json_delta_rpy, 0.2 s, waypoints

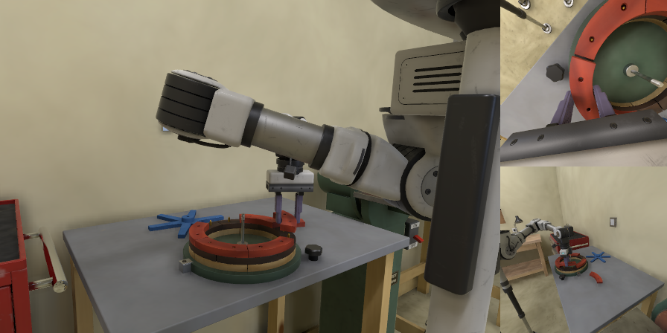R 589 -58 97, 0 0 -100, 49 87 0, 37. Base. Camera -7 499 351, 80 -58 -15, -59 -81 3

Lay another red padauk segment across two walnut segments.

{"arm": {"position": {"x": -0.9, "y": -0.3, "z": -4.0}, "rotation": {"roll": 0.0, "pitch": 0.1, "yaw": 0.7}, "grip": 0.00}, "base": {"forward": -0.2, "left": 0.0, "turn_left": 0.0}}
